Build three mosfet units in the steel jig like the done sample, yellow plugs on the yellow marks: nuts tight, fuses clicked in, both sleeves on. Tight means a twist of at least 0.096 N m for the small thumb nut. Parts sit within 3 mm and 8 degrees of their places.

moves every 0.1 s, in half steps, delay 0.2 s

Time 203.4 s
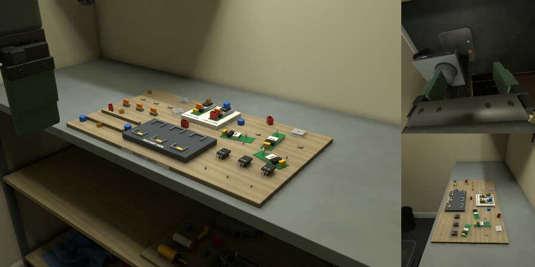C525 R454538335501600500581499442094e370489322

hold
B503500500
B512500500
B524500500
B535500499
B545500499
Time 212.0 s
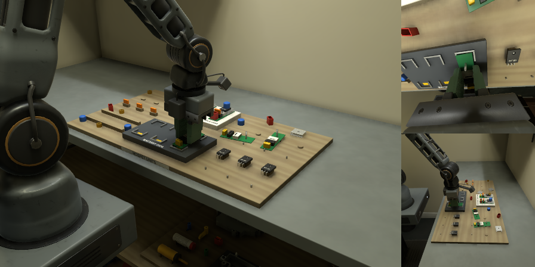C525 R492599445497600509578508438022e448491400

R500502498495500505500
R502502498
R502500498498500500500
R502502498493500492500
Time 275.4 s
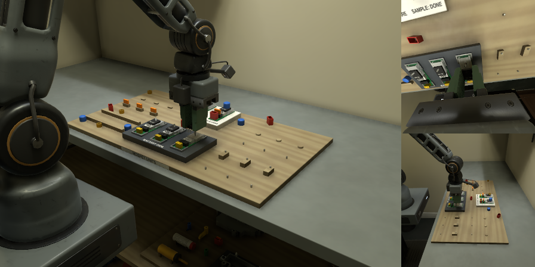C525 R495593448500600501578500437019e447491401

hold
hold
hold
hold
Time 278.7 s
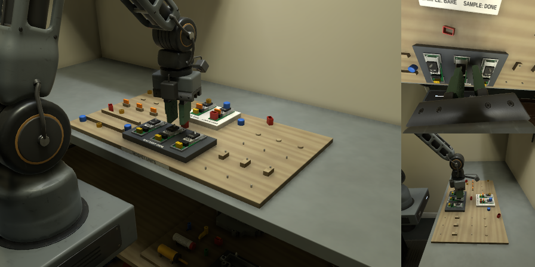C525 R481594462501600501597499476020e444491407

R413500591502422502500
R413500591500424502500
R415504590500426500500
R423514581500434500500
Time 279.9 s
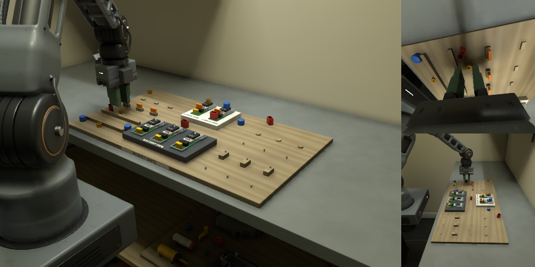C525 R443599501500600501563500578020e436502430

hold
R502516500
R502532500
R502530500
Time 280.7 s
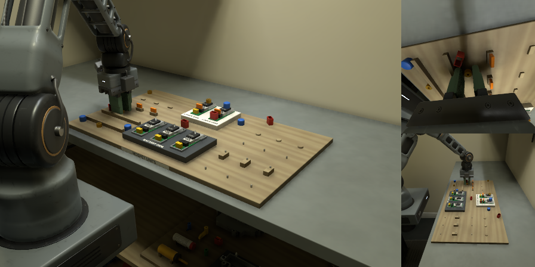C525 R443605501500600501563499578020e436504433

hold
R500500500500500500480
hold
hold
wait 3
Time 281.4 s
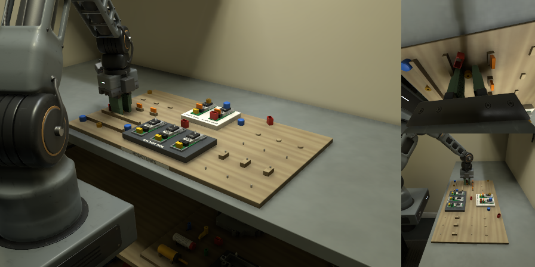C525 R443606501500600501563499578014e436504434

hold
hold
R500478500
R502456498500498500500
R511442486500488500500
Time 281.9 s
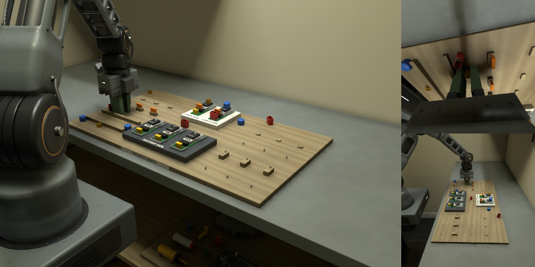C525 R443604501500600501563499578013e436503433

R524442473500474500500
R548462449500448500500
R569488427500426500500
R580500415500418500500
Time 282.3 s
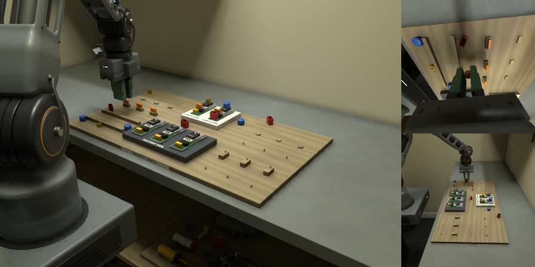C525 R449593494500600501543499590013e437497423

R582500414498416500500
R583500412498414498500
R582500414498418498500
R575500420498428498500
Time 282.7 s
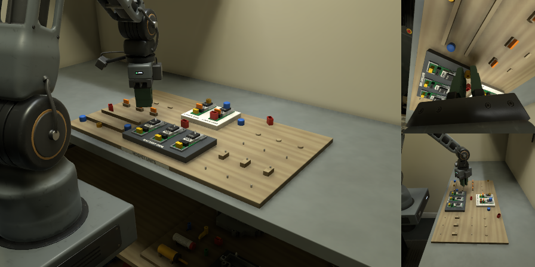C525 R468593476500600501481499598013e442493412

R564502432498438500500
R545502453500456500500
R527500471500474498500
R511506488498488498500
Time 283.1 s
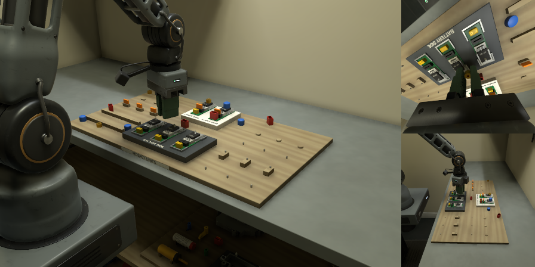C525 R482593461500600501439499580013e444491405

R505512497
R502510500
hold
hold
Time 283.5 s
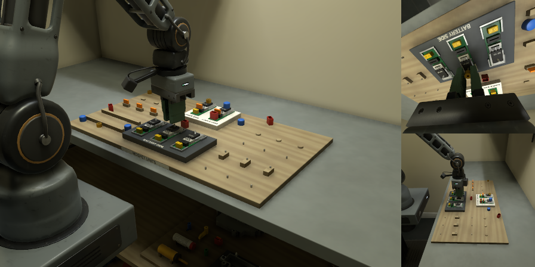C525 R483594459501600501435500576013e445491405

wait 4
R502504500
R502508500500500502500
R502510500
R500508500
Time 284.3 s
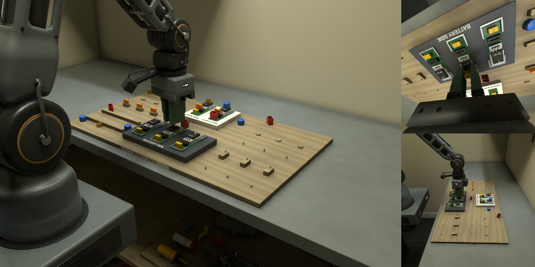C525 R483595459501600501435500576013e445491406

R498506500
R500508500
hold
hold
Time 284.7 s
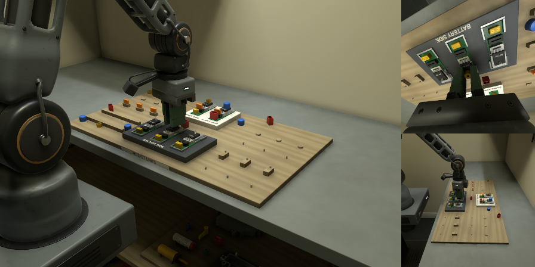C525 R484597459501600501435500576013e446492407

hold
hold
R500502500500528500500
R500502500500562500500
R498502500500588500500
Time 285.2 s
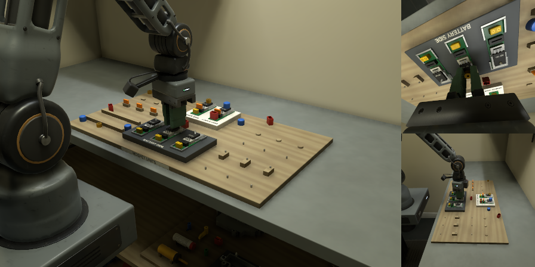C525 R484597459501600501442500581013e446492407

R498502500500606500500
R500502498500614500500
R500502498500616500500
R498502500500618500500
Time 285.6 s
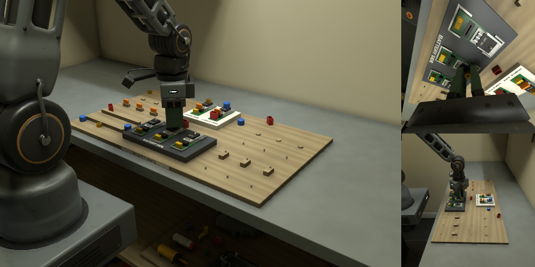C525 R484597459501600501514499599013e446492407

R498502500500616500500
R498502500502616500500
R500502500502618500500
R500502500500618500500
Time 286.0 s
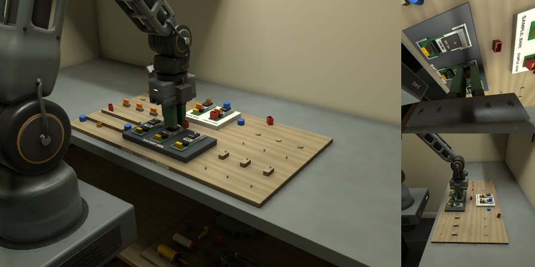C525 R483597459501600501585499552013e446492406

R500502500500616500500
R500502500502614500500
R500502500502616500500
R500502500500616500500
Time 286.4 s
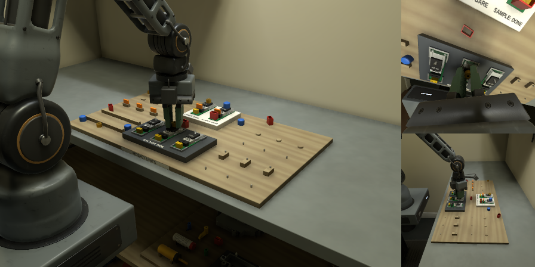C525 R483597459501600501594500467013e446492406

R500502500500614500500
R500502502502616500500
R500502502502616500500
R500502502500616500500
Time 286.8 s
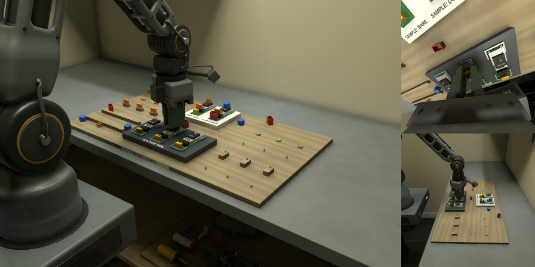C525 R483597459501600501544500410013e446492406

R500502500500614500500
R500502500502616500500
R500502500502616500500
R500502500500614500500
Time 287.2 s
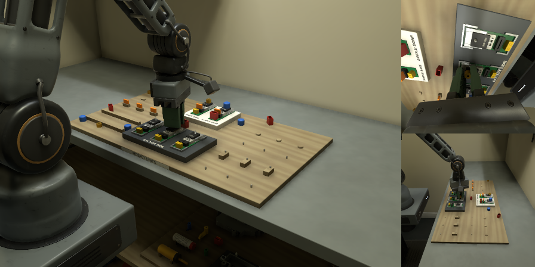C525 R483597459501600501448501414013e446492407

R500502500500616500500
R500502500502616500500
R500502500502612500500
R500502500500594500500
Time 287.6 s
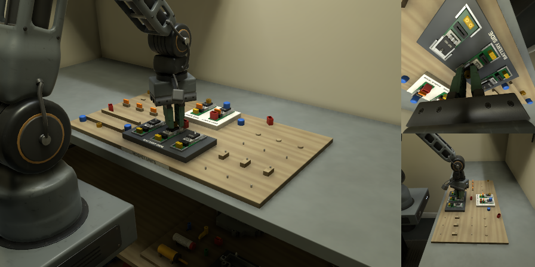C525 R483597459501600501401501485013e446492407

R500502500500572500500
R500502500500540500500
hold
hold
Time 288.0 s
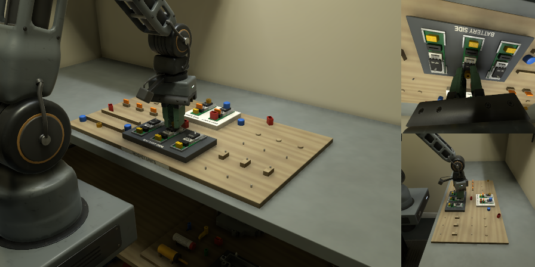C525 R483597459501600501408500539013e446492407

R500502500500500500510
R500502500500500500507
hold
R500502500500498500500
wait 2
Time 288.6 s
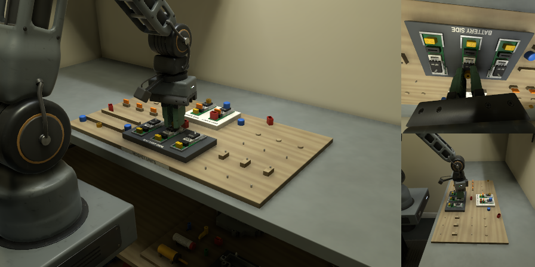C525 R483597459501600501408500540020e446492407

R500500500500494500500
R500500500500470500500
R500498500500440500500
R500498500500412500500
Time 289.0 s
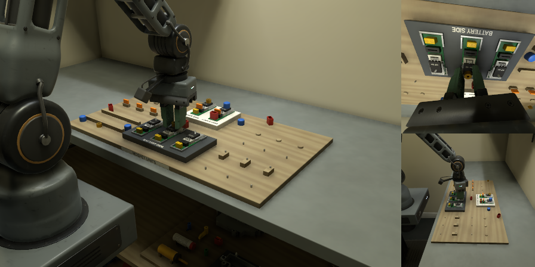C525 R483597459501600501406500535020e446492407

R500500500500394500500
R500500500500386500500
R500500500500384500500
R500500500500384500500
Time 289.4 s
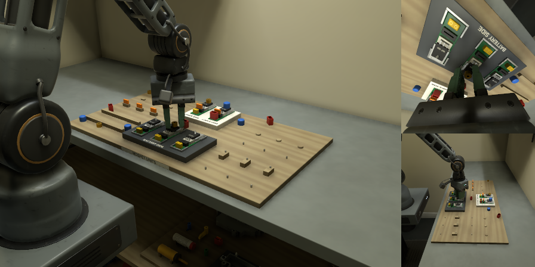C525 R483597459501600501403501477020e446492407

R498500500500384500500
R498500500500384500500
R500500500500384500500
R500500498500384500500
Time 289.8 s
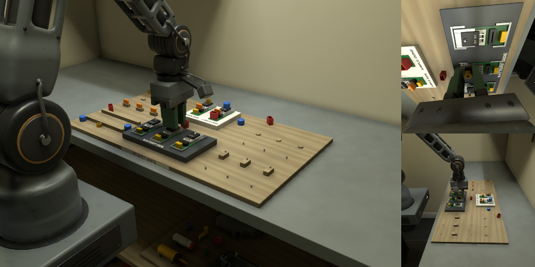C525 R483597459501600501467501406020e446492407

R500500498500384500500
R500500500500384498500
R500500500500384498500
R500498500498384500500
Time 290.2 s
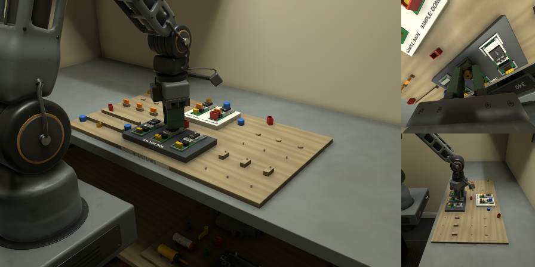C525 R483597459500600502553501415020e446492406

R502498498498384500500
R502500500500384500500
R500500500500384500500
R500500500500384500500
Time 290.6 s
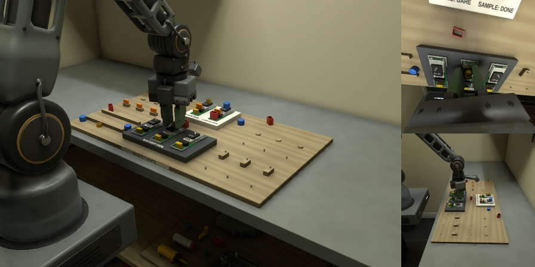C525 R483597459501600501599500487020e446492406

R500500500500384500500
R502500500500384500500
R502500500498384498500
R500500500500384498500
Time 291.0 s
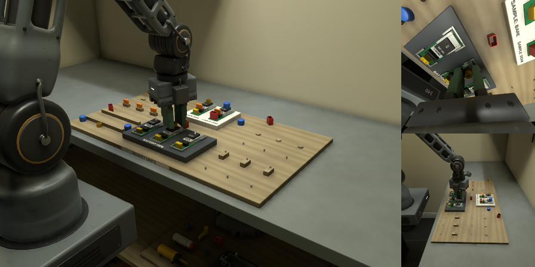C525 R483597459500600501572499569020e446492407

R500500500500384500500
R500500500500384500500
R500500502500388500500
R500500500500406500500
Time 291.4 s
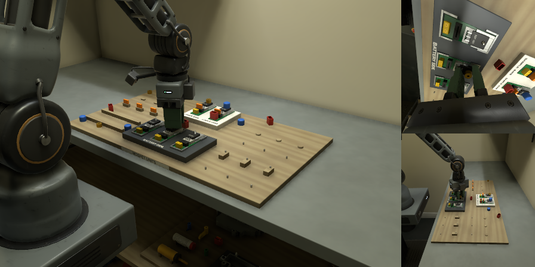C525 R484597459501600501492499600020e446492407

R500500500500430500480
R500500500500460500500
hold
hold
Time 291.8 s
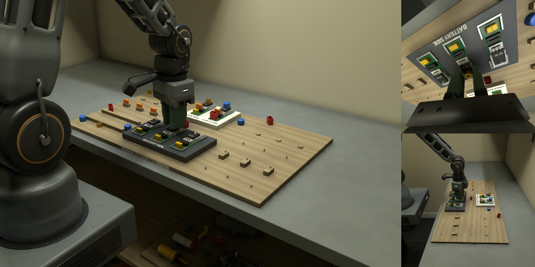C525 R483597459500600501434500575020e446492407

hold
hold
R500500500500504500500
R500500500500530500500
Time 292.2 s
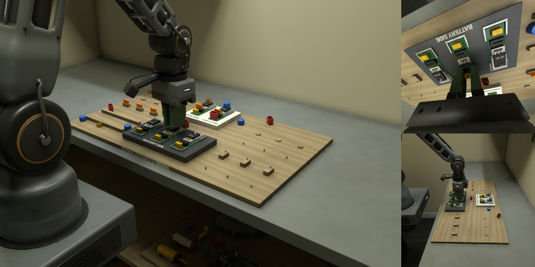C525 R483597459500600501432500574012e446492407

R500502500500560500500
R500502500500586500500
R500502500500606500500
R500502498500614500500
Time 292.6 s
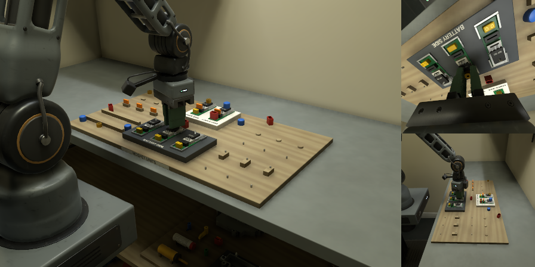C525 R483597459501600501451499587012e446492407

R500502498500616500500
R500502500500616500500
R500502500500616500500
R498502500500616500500
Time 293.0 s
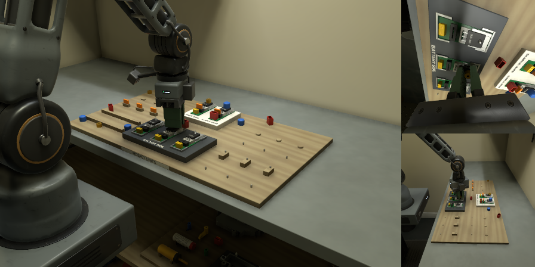C525 R483597459501600501533499594012e446492407

R498502500502616500500
R498502500502616500500
R500502500500616500500
R500502500500616500500
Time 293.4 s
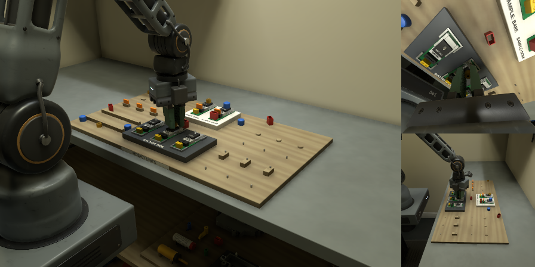C525 R483597459501600501597499523012e446492406

R500502500502616500500
R500502500502616500500
R500502500500616500500
R500502502500616500500
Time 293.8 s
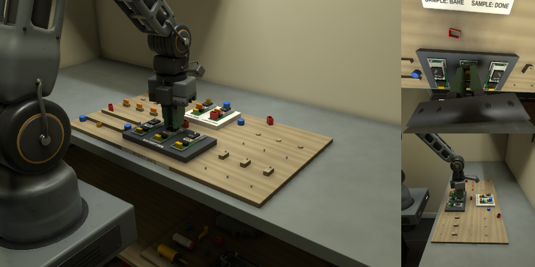C525 R483597459501600501580500439012e446492406

R500502502502616500500
R500502502502616500500
R500502500500616500500
R500502500500616500500
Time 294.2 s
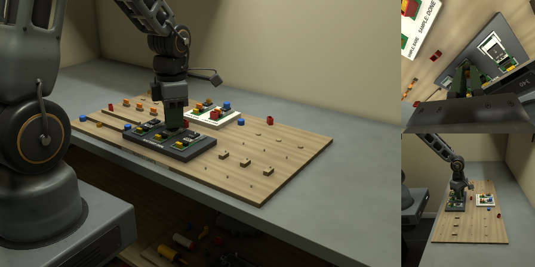C525 R483597459501600501514501401012e446492407

R500502500502616500500
R502502500502616500500
R502502500500616500500
R502502500500618500500
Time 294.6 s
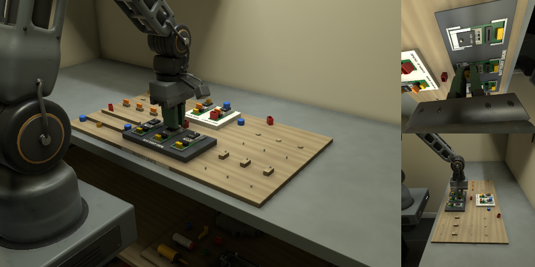C525 R483597459501600501424501435012e446492407

R500502500500614498500
R500502500500594498500
R500502500500570500500
R500502500500540500500
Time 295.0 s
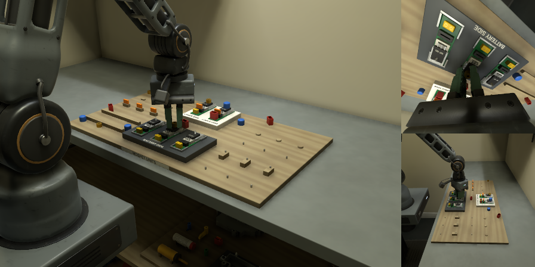C525 R483597459501600500401501515012e446492407

hold
hold
hold
R500502500500498500510
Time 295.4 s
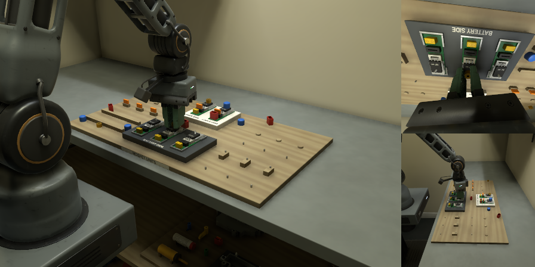C525 R483597459501600500408501539012e446492407

R500502500500498500507
hold
hold
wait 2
R500498500502484500500
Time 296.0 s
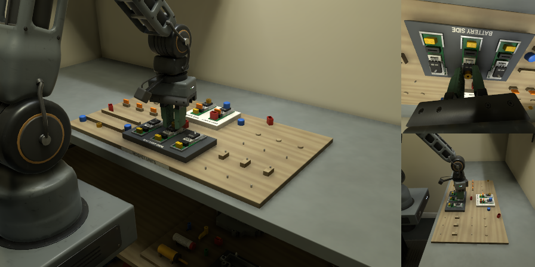C525 R483598459501600500408501539019e446492407

R500498500500456500500
R500500500500426500500
R500500500500402500500
R500500500500388500500
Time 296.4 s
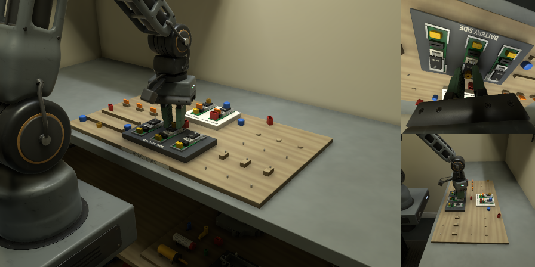C525 R483597460501600501400501508019e446492407

R500500500500384500500
R500500500500384500500
R500500500500384500500
R500500500500384500500
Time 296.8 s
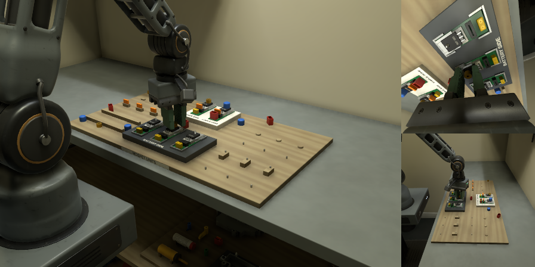C525 R483597459501600501430501429019e446492407

R500500500500384500500
R500500498500384500500
R500500498500384500500
R500500500500384500500
